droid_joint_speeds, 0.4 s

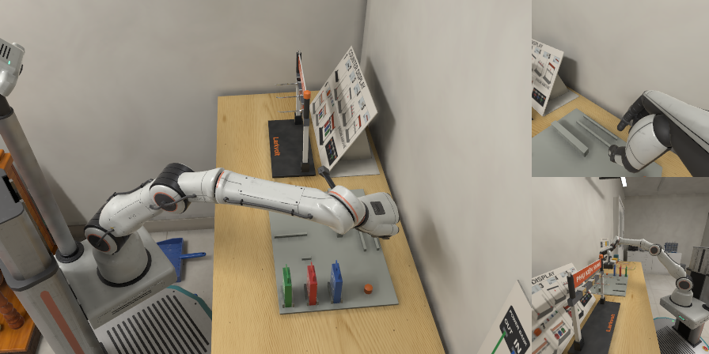R joints 57 40 46 14 92 -61, 591 -483 173, 15 39 -91, 95 -32 2, 19, tips 21 38 176, 21 96 178, 9 62 105, -14 57 94, -30 55 85. Torso joints 348. Base. Camera -112 -1056 1168, 42 60 -68, 80 -60 -3

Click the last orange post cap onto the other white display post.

[0.33, 0.34, -0.11, 0.34, -0.03, 0.13, 0.86, 0.000, 0.000, 0.000, 0.000, 0.000, 0.000, 0.000, 0.000, 0.000, 0.000, 0.000, 0.000, 0.000, 0.000, 0.000, 0.000, 0.000, 0.000, 0.000]
